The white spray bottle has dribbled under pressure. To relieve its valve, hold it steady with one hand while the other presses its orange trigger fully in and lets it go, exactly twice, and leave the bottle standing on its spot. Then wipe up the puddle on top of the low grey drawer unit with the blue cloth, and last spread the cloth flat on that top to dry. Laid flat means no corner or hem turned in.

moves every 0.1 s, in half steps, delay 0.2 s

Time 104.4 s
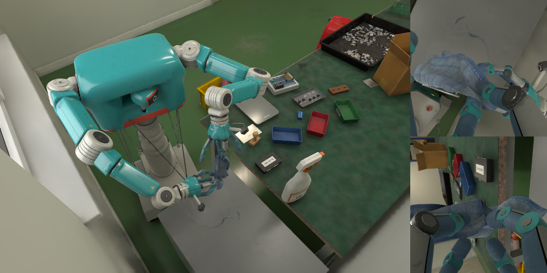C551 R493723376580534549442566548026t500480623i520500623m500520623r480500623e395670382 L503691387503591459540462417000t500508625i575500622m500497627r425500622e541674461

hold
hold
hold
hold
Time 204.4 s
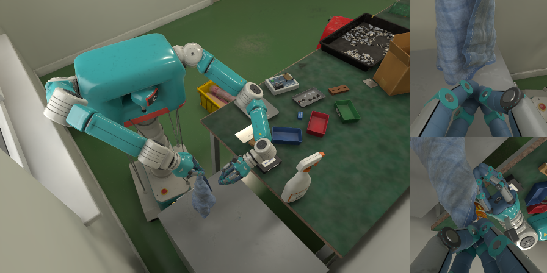C551 R482693370558580518563443553000t500498623i506500628m500504627r493500628e389628389 L503729380419546464441435548000t500503622i508500626m500493625r492500626e537703472

hold
hold
Lt500498498
hold
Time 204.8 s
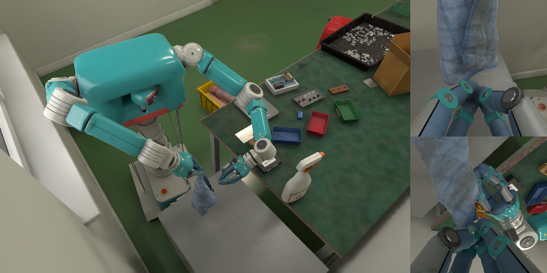C551 R482693370558580518563443553000t500498623i506500628m500504627r493500628e389628389 L503729380419546464441435548000t500503622i508500626m500493625r492500626e537703472

Li492500495r508500495
Lr508500496
Li492500496
hold
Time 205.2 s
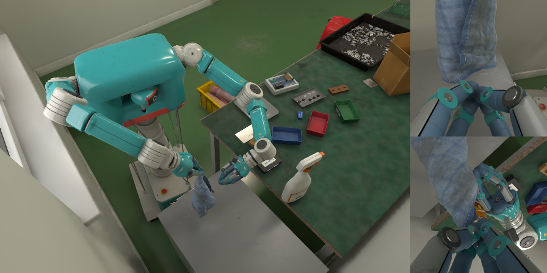C551 R482693370558580518563443553000t500498623i506500628m500504627r493500628e389628389 L503729380419546464441435548000t500504621i508500625m500494625r492500625e537703472

Li492500496r508500496
hold
hold
hold
